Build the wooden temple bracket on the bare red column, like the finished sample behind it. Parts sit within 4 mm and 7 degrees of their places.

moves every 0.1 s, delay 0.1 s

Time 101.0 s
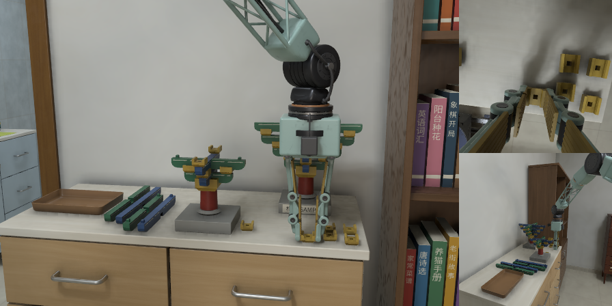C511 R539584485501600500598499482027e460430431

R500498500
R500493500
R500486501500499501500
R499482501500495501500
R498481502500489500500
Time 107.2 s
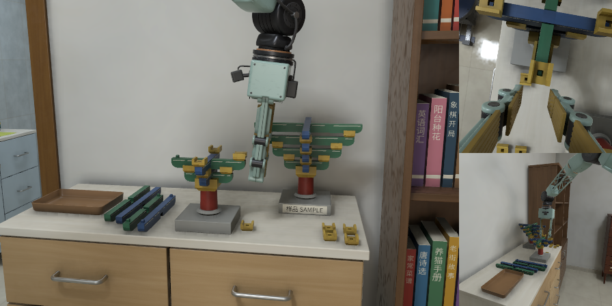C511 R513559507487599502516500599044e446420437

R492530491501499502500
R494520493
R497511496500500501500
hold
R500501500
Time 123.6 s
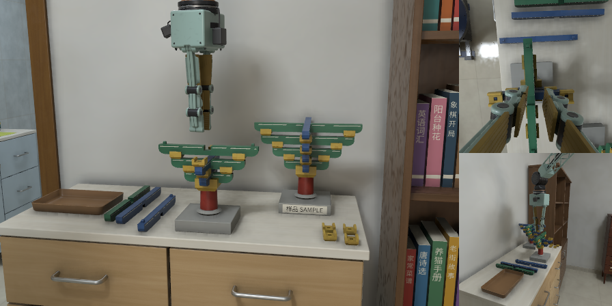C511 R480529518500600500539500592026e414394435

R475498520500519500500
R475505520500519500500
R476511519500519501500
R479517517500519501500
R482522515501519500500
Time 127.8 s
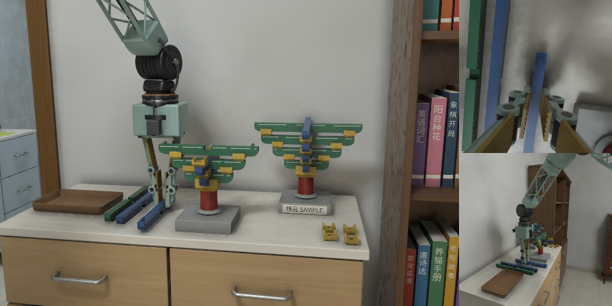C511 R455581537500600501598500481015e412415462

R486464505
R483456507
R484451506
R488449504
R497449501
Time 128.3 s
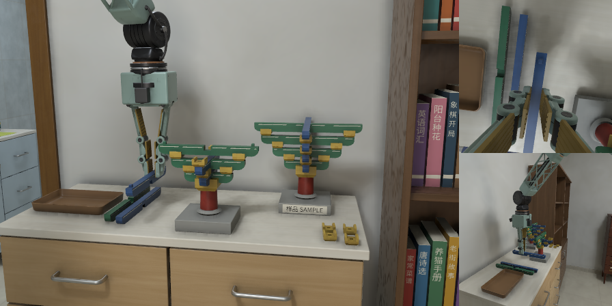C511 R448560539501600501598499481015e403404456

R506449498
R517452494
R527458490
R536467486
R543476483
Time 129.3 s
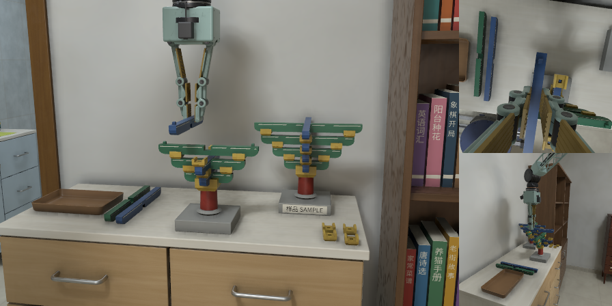C511 R478527528498600500598502481015e414397440

R519512493
R510508496
hold
R500500499
hold
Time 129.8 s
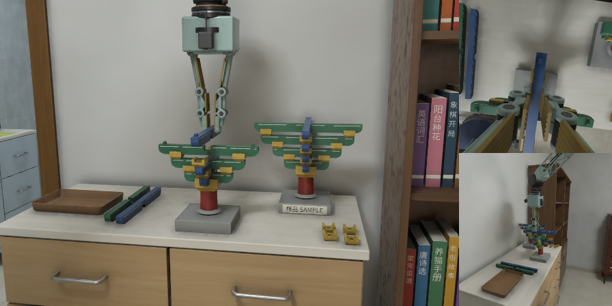C511 R487532525500600500598500481015e419401440

hold
R500505500500501500500
R500509499500501499500
R501510500
R500508500
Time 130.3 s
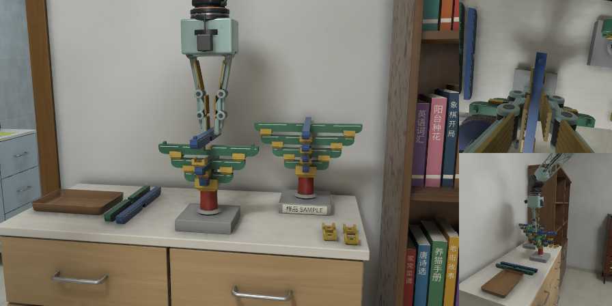C511 R487534524501600500598499481015e419401441

R500508500
R500509500
R500508500
R500508500
R500506500
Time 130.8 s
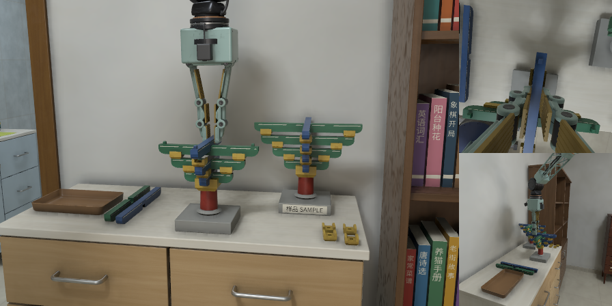C511 R487539524501600500598499481015e420403442

R500504500
R500502500
hold
hold
R500500500500500500511
hold
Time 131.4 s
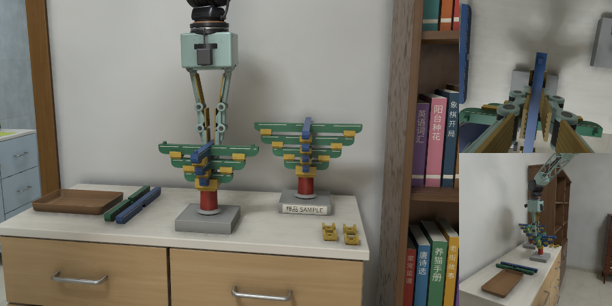C511 R487541524501600500598499481015e420403442

hold
hold
R500496500
R500489500
R500482494
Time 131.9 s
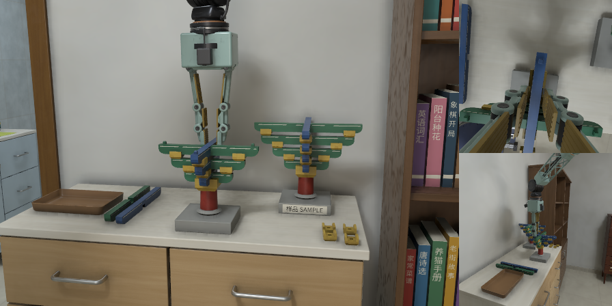C511 R487540524501600500598499481026e420403442

R500477484501499500500
R509476473502499500506
R523480466503499500500
R535489466503499500500
R543498469502499500500
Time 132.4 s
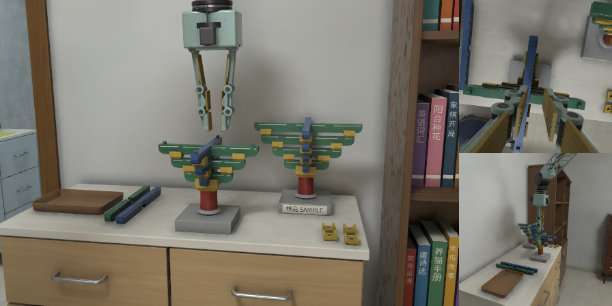C511 R494529512502600504598499482032e421394429

R546506473501499500500
R548513477502499500500
R548516480502499499500
R547520482502499499500
R546525486502499499500
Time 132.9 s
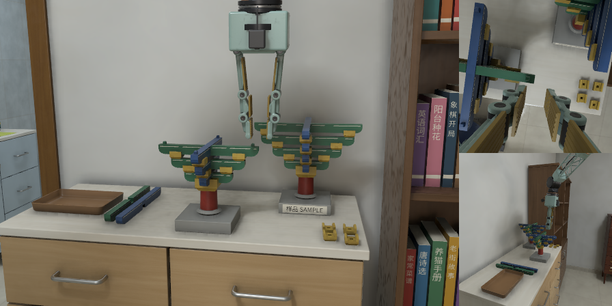C511 R519533499501600508599501484032e438402424

R545530488503499498500
R543533491503499497500
R540537494503499497500
R536542499503499498500
R531545501503500498500
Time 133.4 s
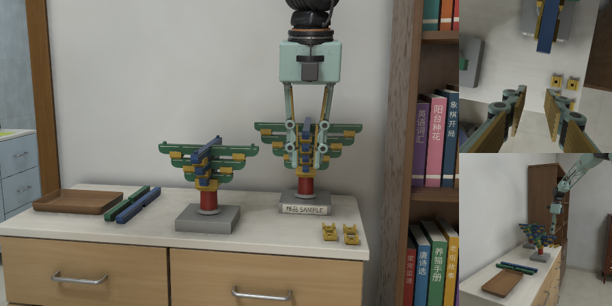C511 R541549494500599512599501487032e452415424

R524545505503500497500
R516541507503499497500
R509532507
R505523506502500498500
R501512504
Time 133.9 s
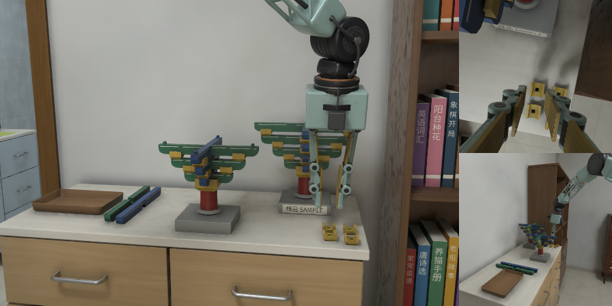C511 R552571496501599516599501488032e464432427

R500505502
hold
hold
R500500500
R500505500
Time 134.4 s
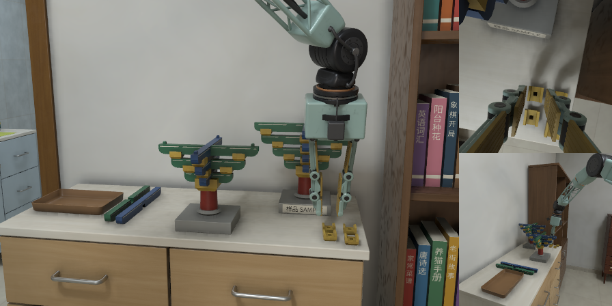C511 R553574497502598517599500488032e464433427

R500513500
R500519500
R500520500
R500516500
R500511500
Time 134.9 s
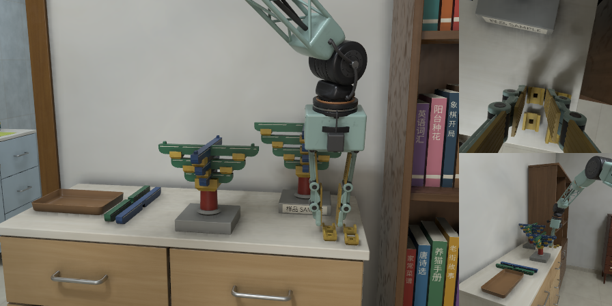C511 R553581497502598517599500488032e466436428

R500505500
hold
hold
R500500500500500500468
hold
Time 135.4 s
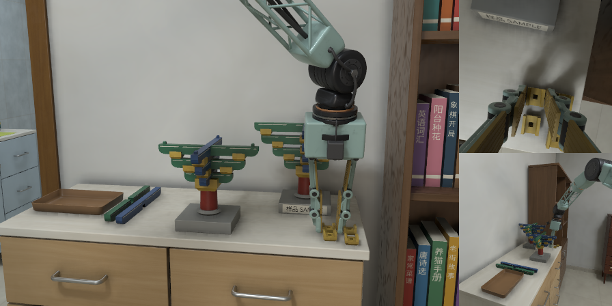C511 R553584497502598517599500488032e467438429

hold
hold
R500496500
R500490500
R495481499
R487474498
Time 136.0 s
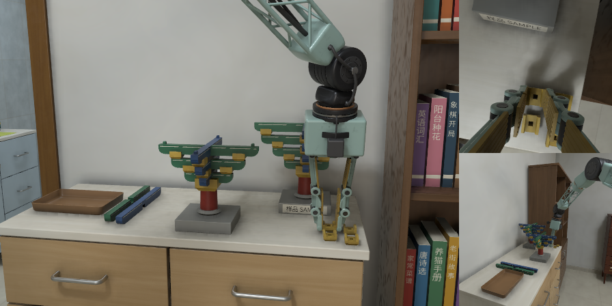C511 R553582497502598517599500488027e466437428

R477468497500501500500
R467464495
R460464495499501501500
R457465495
R457467495498501502500
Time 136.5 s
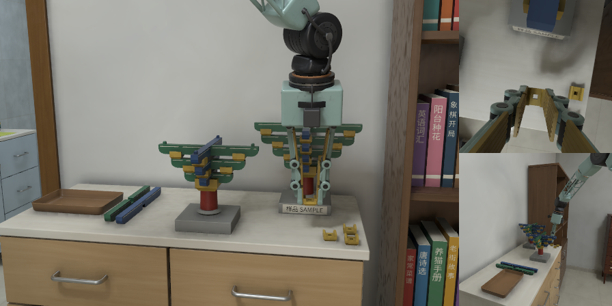C511 R539565495505598519599498486027e454417424

R456469494
R455469494499501503500
R455470495499501503500
R455471494
R454472494499501502500
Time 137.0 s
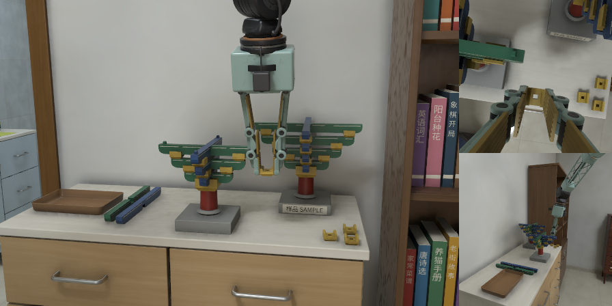C511 R515548492505598518599498484027e434396418

R453473494499501502500
R452474494499501502500
R455478495
R460483495
R469490497499501503500
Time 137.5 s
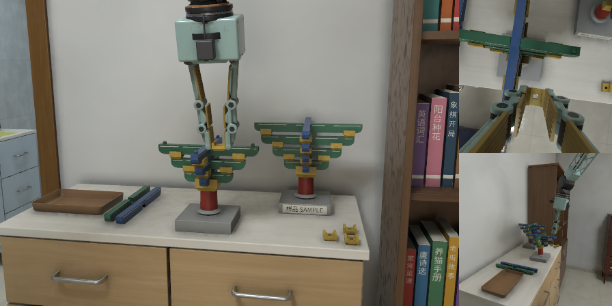C511 R490534488506598518598498481027e414380410

R479498498
R489503499499500502500
hold
hold
hold
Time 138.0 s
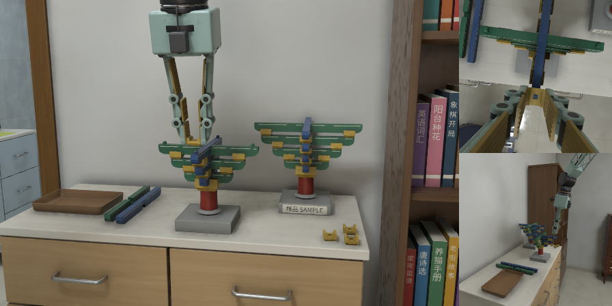C511 R480532486504598517598499481027e408377408

hold
R500504501
R500508501
R500510501
R500508500
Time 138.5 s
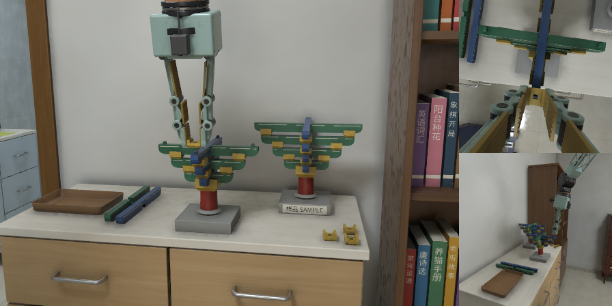C511 R480534487503598517598500481027e409377409

R500506500
R500504500
R500503500
R500502500
hold
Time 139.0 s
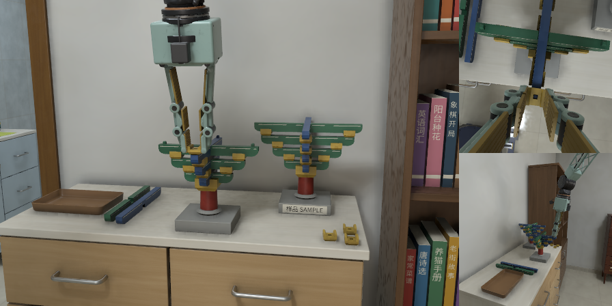C511 R480537487504598517598500481027e410378410

hold
R500500500500500500510
hold
hold
hold
R500499500
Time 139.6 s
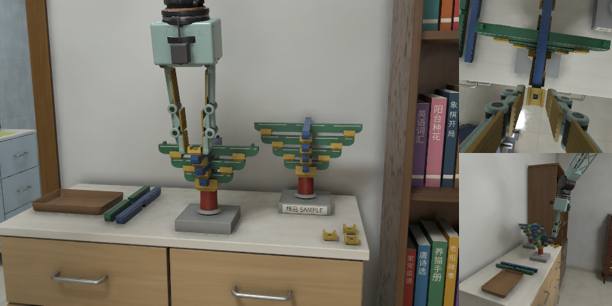C511 R480537487504598517598500481038e410378410

R500494500
R501486500
R504476500
R511471501499500500506
R526476503498500501500
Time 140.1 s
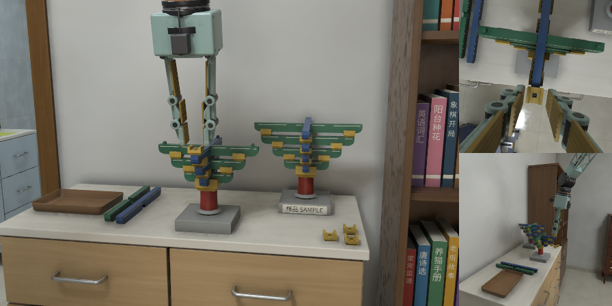C511 R481531487504598517598500481038e408377408

R542488504497500501500
R551503505497500501500
R551512505498500500500
R549518505498500499500
R549522504498500499500
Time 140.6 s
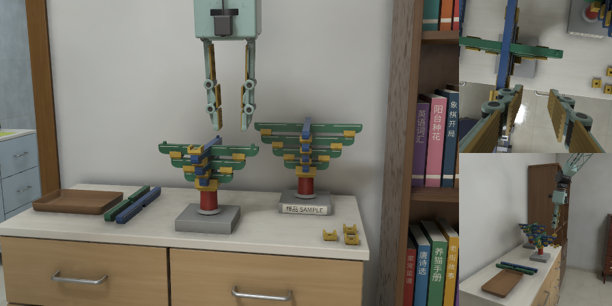C511 R502526489502599513598501481044e421385413

R548525505498500499500
R547527505498500499500
R545528504
R544529504499500498500
R544531504498500498500
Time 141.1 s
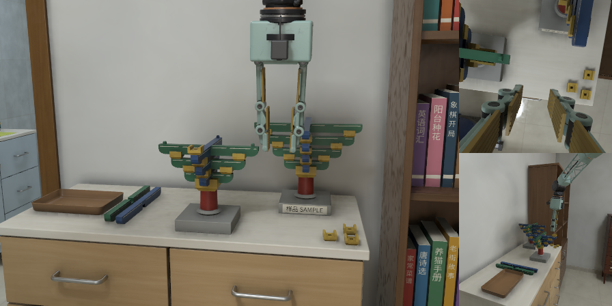C511 R527539492500600508598502482044e441404422

R544533505498500498500
R542534504499500498500
R541535504499500498500
R539537504498500498500
R537539504498500499500
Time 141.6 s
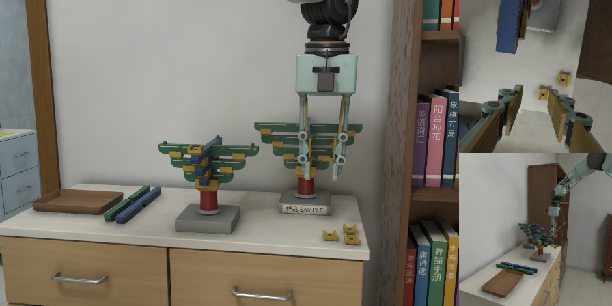C511 R549555494499600504598501482044e459428429

R530537503
R524533502499500498500
R514525501
R507518501
R503509500
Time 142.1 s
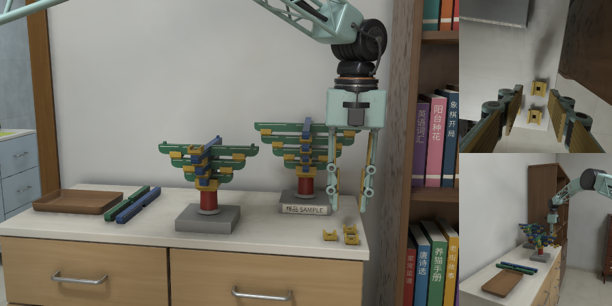C511 R563572496498600500598502482044e471451434

hold
hold
hold
R500509501
R500518500
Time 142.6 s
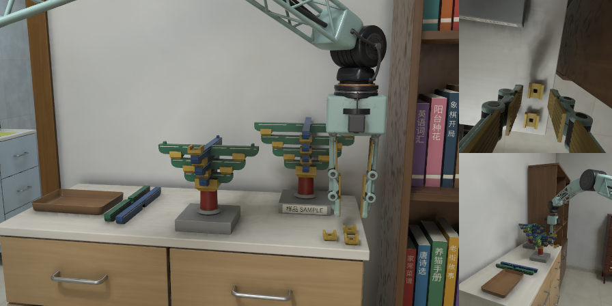C511 R564575496500600500598500482044e471452434

R500522500
R500519500
R500513500
R500508500
hold
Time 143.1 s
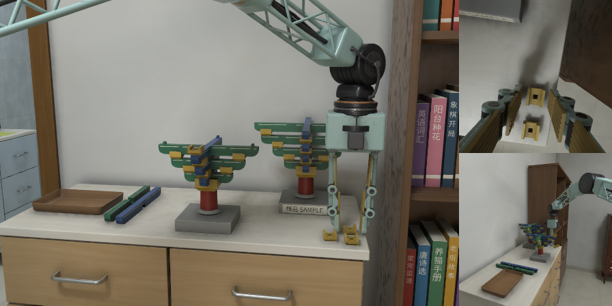C511 R564584496500600500598500482044e473456435

R500500500
hold
R500500500500500500460
R500500500500500500460
R500500500500500500460
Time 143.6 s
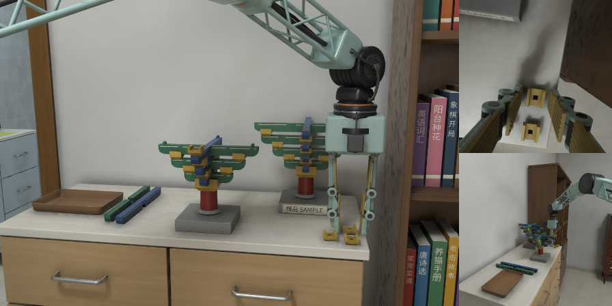C511 R564585496500600500598500482043e473456435

R500500500500500500460
hold
hold
R500499500
R500493500
R499485499
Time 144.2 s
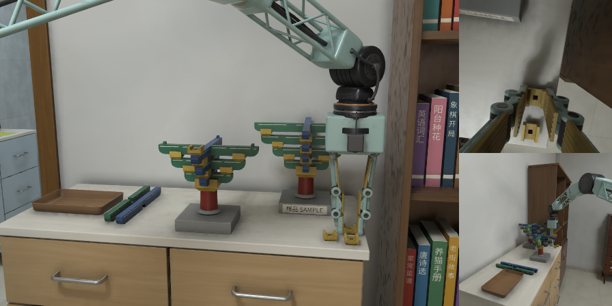C511 R564584496500600500598500482027e473456435

R495474496
R490466493
R483457493
R477454496
R470454501
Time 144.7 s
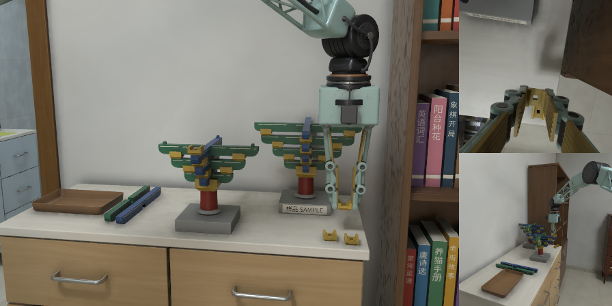C511 R559567493501600501598499482027e467442432

R466456506
R463459511
R462463514
R459467518499501502500
R458470521
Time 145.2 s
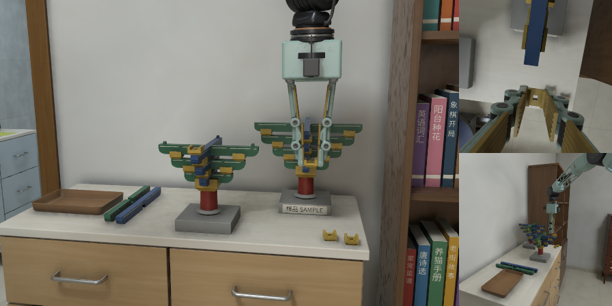C511 R540545498502600501598498482027e452420430

R457473524
R456477526
R456480528
R456482530
R457485532
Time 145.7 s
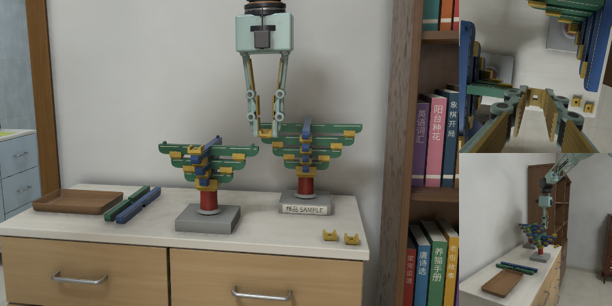C511 R516531511502600500598499481027e436407434

R458489534
R459493537
R462498538
R470506536
R480511531
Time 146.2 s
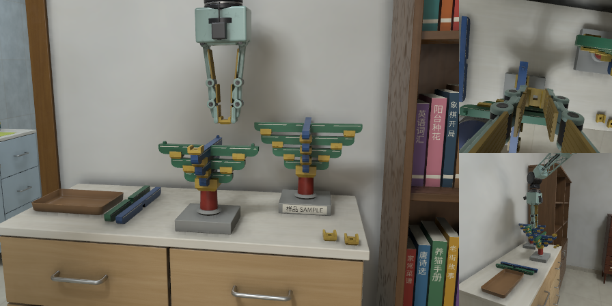C511 R492528532501600499598499481027e422406445

R491513522
R499511513
R502507506
hold
hold
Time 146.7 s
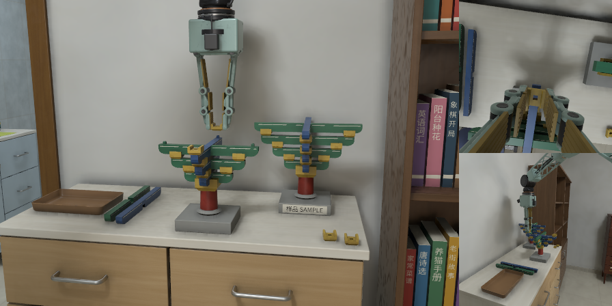C511 R490532539500600500598500481027e422411450

R500504499
R500509499500501500500
R501510500
R501507500
R500505500
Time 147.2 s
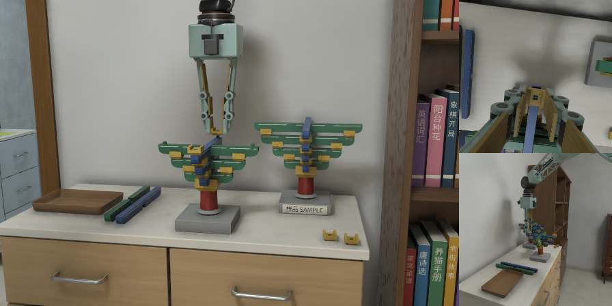C511 R490535539500600500598500480027e422411450

R500504500
R500503500
R500502500
hold
R500501500
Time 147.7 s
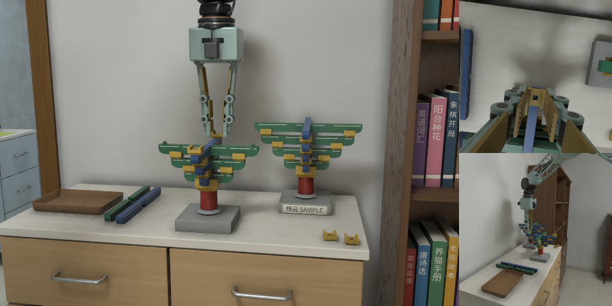C511 R490537539500600500598500480027e423412450

hold
hold
R500500500500500500510
hold
hold
hold
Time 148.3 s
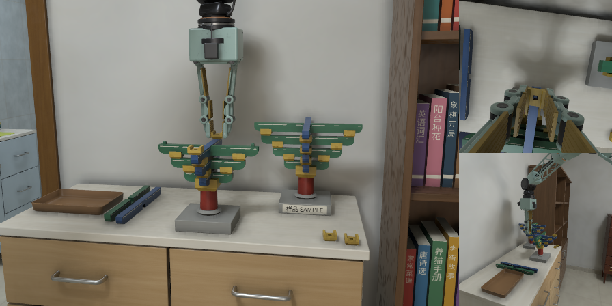C511 R490537539500600500598500480036e423412450

hold
hold
R500498500
R500493500
R500486499500501500500
R497480492500505500500
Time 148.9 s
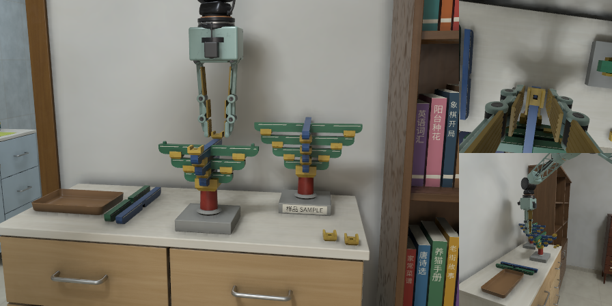C511 R490535539500600500598500480037e422411450

R496476482500509500500
R503477471500514500500
R513484462500517500507
R523493460500518501500
R528499461499519501500
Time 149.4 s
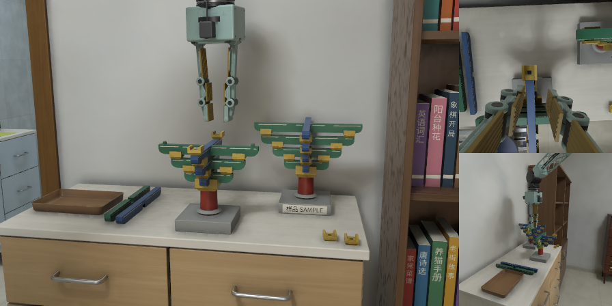C511 R492526527501600501592499461038e420401440

R532505465499519501500
R533510467499518501500
R535512467499518500500
R535516469499518500500
R534518472499518500500
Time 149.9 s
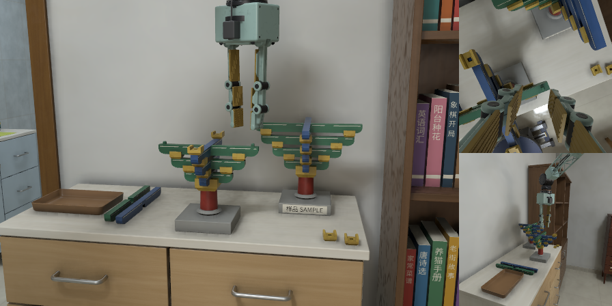C511 R509528508500600501573501431044e430401431

R535520474499518499500
R535523476499518499500
R535525478499518499500
R534528480500518499500
R532531481500519498500
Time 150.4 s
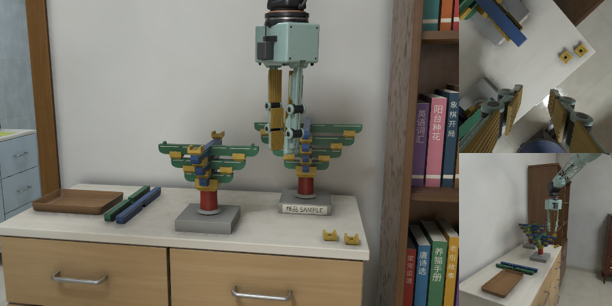C511 R529540494499600500545501411044e444409427

R531534485500519498500
R529536488500518499500
R526539492500518499500
R523541495500518498500
R518538500500516498500
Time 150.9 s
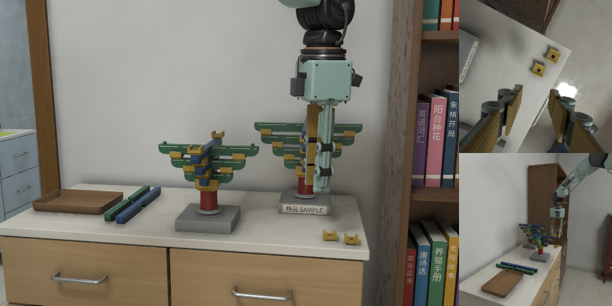C511 R545559486498600500511501401044e458424426

R512533503500513498500
R507524504500509498500
R504515504500506498500
R501507502
hold
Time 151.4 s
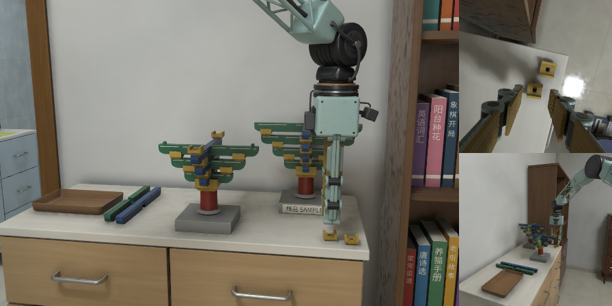C511 R551574487500600500488500401044e464435429

hold
hold
R500508501
R500516501
R501522501500500501500
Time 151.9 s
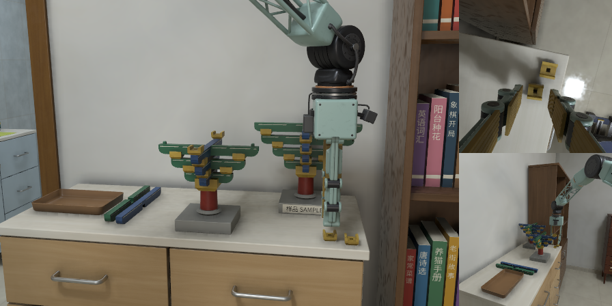C511 R551576487501600500488500401044e464435430

R500520500
R500513500
R499506500
R500502500
hold
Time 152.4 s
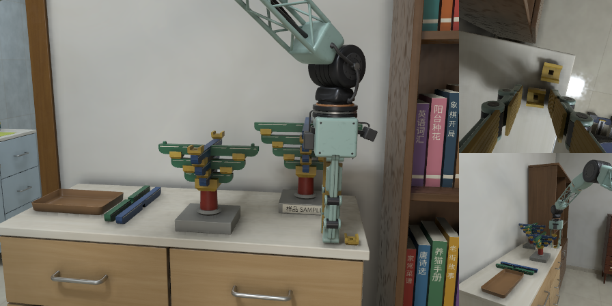C511 R551584487499600500488500401044e467440431

hold
R500499500500500500460
R500500500500500500460
R500500500500500500460
R500500500500500500460
